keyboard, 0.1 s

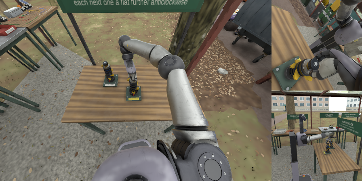R -19 438 390, 0 100 0, 27 0 -96, 30, tips 13 18 104, 20 61 105, 5 60 105, -8 34 52. Base. Head -11 57. Camera 628, 0 84 55, 100 0 0

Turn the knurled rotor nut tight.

> e11 x15
